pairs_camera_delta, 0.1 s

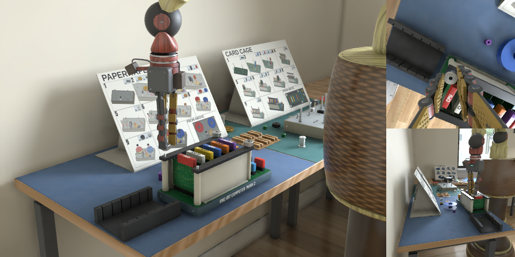R -67 24 1107, 0 95 31, 26 -30 92, 22. Base. Camera 538, -1 -95 -32

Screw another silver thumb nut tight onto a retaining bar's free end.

position x=+0 y=+1 z=+0 rotation rx=+0.1 ry=+0.1 rz=-0.1 grip=-22 | base forward=+0 left=+0 turn_left=+0.0
